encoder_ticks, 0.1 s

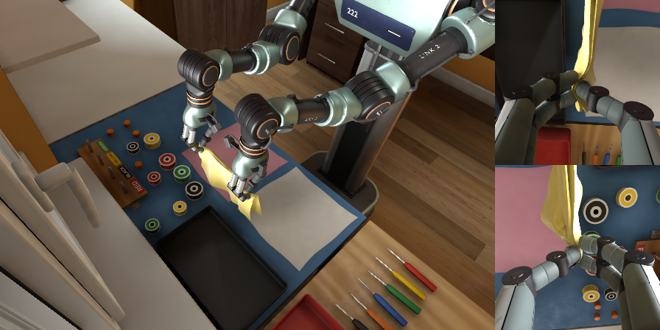R joints 49 -15 59 -11 -106 8, 643 -107 172, 4 0 -100, 100 0 4, 0, tips 0 -6 142, 12 8 145, -12 8 144. L joints 51 -17 55 -11 -104 10, 647 86 173, 5 0 -100, -100 0 -5, 0, tips 0 7 142, 12 -6 145, -12 -6 144. Torso joints 706. Base. Camera 977 414 837, -45 -45 -77, -75 65 5
2608,1878,2717,1927,840,2136,0,0,-6,142,12,8,145,-12,8,144,2627,1857,2678,1918,862,2161,0,0,7,142,12,-6,145,-12,-6,144,706,0,0,2048

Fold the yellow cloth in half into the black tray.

2608,1879,2719,1927,840,2135,0,0,16,129,12,-10,135,-12,-10,135,2627,1857,2679,1917,862,2161,0,0,-16,128,12,12,134,-12,11,135,706,16,48,2056
